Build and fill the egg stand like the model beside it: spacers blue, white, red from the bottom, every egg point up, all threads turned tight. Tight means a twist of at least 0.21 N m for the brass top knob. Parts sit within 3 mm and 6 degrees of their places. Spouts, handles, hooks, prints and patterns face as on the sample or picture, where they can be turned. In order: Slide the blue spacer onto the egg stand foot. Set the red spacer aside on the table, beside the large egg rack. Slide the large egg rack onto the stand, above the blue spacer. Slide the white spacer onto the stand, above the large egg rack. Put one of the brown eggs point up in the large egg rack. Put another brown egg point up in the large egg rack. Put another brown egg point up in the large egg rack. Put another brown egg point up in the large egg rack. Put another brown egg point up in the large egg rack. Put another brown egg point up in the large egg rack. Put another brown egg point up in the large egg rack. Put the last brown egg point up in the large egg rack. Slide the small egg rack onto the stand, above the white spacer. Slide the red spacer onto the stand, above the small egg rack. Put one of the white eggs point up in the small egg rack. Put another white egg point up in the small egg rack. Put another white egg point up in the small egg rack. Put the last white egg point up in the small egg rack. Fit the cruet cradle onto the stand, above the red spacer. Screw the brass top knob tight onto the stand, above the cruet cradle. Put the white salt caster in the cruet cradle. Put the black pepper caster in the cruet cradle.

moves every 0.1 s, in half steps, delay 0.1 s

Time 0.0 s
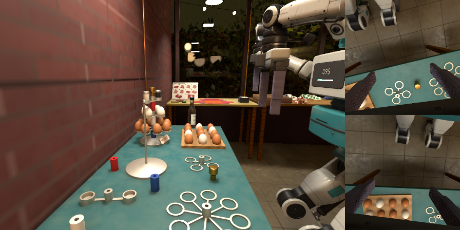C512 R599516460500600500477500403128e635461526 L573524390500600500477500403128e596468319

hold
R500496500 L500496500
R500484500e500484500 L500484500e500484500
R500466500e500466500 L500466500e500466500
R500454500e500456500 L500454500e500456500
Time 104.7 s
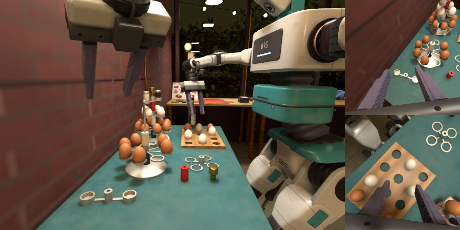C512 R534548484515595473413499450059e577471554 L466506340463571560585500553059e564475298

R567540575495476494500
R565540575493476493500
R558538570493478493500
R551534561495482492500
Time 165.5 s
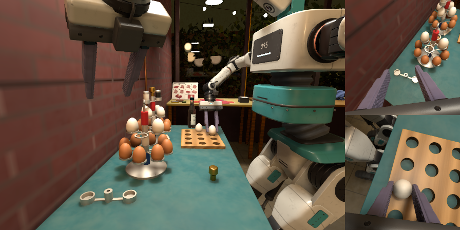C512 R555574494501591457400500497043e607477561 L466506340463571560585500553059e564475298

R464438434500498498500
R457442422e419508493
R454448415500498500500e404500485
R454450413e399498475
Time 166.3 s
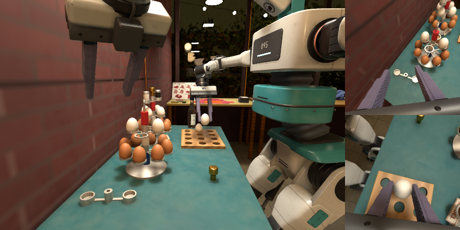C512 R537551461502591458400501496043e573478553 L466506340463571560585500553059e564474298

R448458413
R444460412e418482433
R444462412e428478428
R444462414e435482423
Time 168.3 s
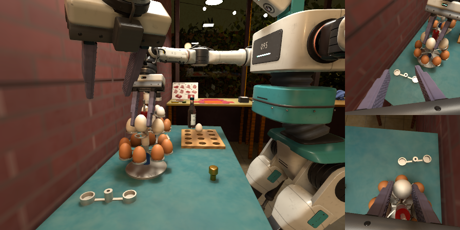C512 R471539394491590458402501522043e531476474 L466506340463571560585500553059e564475298

R500500502
hold
R500500500
R500508500
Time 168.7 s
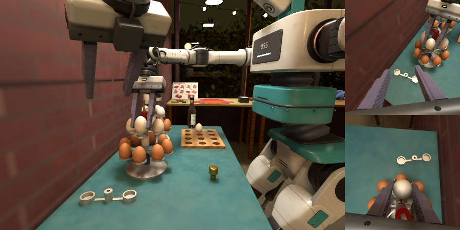C512 R471540394490591459403500523043e531476475 L466506340463571560585500553059e564475298

R500516498
R500520498
R500518500
R500512500
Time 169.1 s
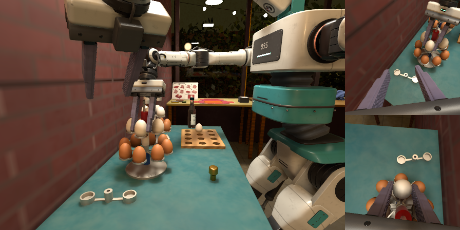C512 R471543394490591459403500523043e531478474 L466506340463571560585500553059e564475298

hold
hold
R500500500500500500510
hold
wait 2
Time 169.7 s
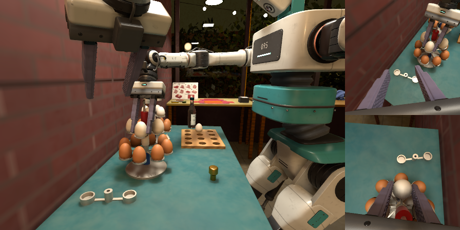C512 R471544394490591459403500523043e531478474 L466506340463571560585500553059e564475298

hold
hold
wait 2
R500488500
R500470500
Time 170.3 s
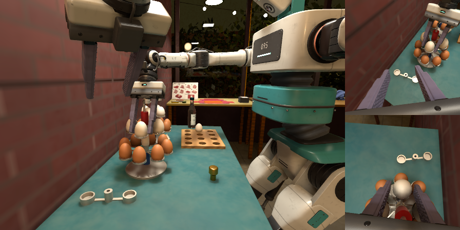C512 R471544394490591459403500523053e531478474 L466506340463571560585500553059e564475298

R500448502500498500500
R500432504502496500500
R500416514504496500500
R503408528506496497500
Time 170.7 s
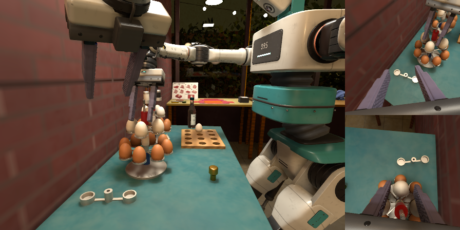C512 R471531395491591459402500521053e531473475 L466506340463571560585500553059e564475298

R508420557508498497500
R515442581510498499500
R525472596508498499500
R534498603508496497500
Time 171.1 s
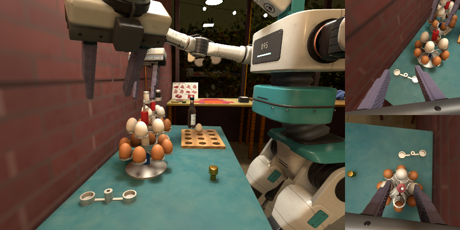C512 R474516408492593465402499520053e531463482 L466506340463571560585500553059e564475298

R540518602508494497500e515494601
R543528600506492497500e519504597
R545532598506490497500e527510594
R547536595506488497500e532516589
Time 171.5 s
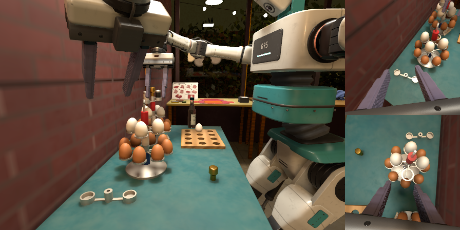C512 R482519431494595469401499515053e535462505 L466506340463571560585500553059e564475298

R550538591504488498500
R552540589504486498500
R552540589504484498500
R554540587504484498500
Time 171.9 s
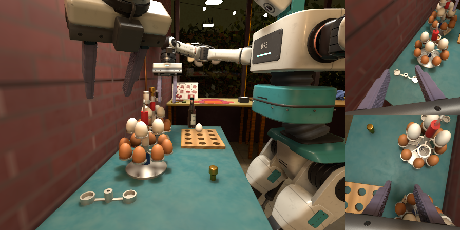C512 R494528451498596471400499505053e543466525 L466506340463571560585500553059e564475298

R556540586504484498500
R558540584502482498500
R558542584502480498500
R557542582502480500500
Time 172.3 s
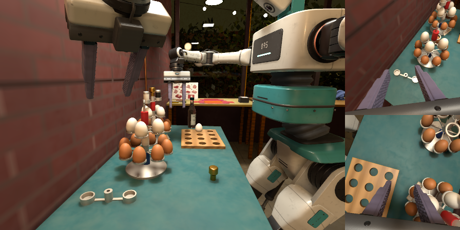C512 R506537470502596473400500492053e555471540 L466506340463571560585500553059e564475298

R559542582502480500500e570510549
R561544580502478498500
R561544580502478498500
R561544580502478500500
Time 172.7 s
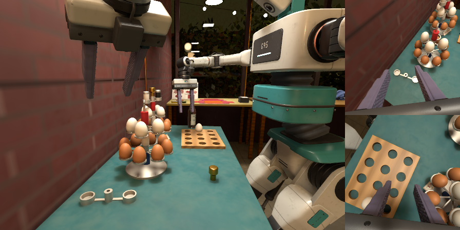C512 R519546488506596474403500476053e571474552 L466506340463571560585500553059e564475298

R563546578500476500500
R563546576500474498500
R558546570502474498500
R551544559502476500500
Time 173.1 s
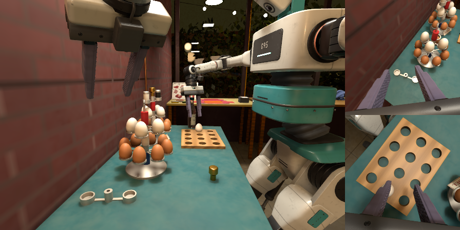C512 R533556505511596475409500458053e588477558 L466506340463571560585500553059e564475298

R534538538502482500500
R518526520502488500500
R507514509
hold
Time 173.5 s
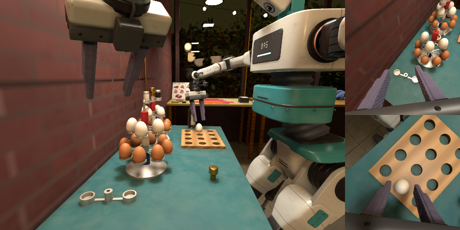C512 R540564512513597478415500448053e595477560 L466506340463571560585500553059e564475298

hold
hold
R498512498
R496528498
R498546500
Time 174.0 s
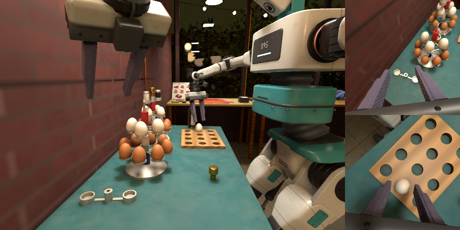C512 R540565513514597478415500448053e594478560 L466506340463571560585500553059e564475298

R498556500
R498550498
R500536500
R500518502
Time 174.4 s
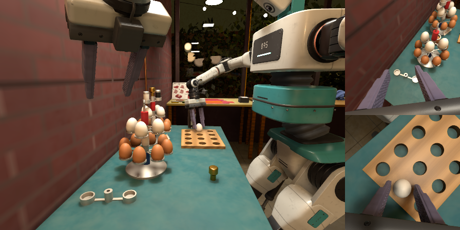C512 R539576512514597478415500448053e591480559 L466506340463571560585500553059e564475298

R500504500
hold
hold
R500500500500500500487
R500500500
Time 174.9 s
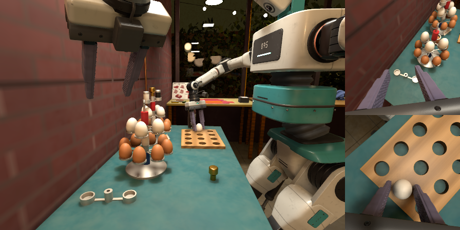C512 R539578512514597478415500448053e590481559 L466506340463571560585500553059e564475298

hold
hold
hold
hold
R500486500
